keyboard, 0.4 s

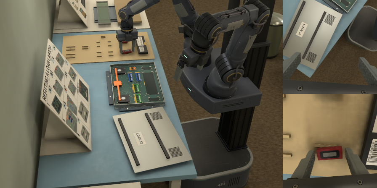R -68 1097 1858, 0 100 0, 95 0 30, 58. L 183 793 1188, -18 96 22, 78 0 63, 110. Base. Camera 1907, 1 60 80, 100 -1 0

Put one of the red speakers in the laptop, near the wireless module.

R> x40
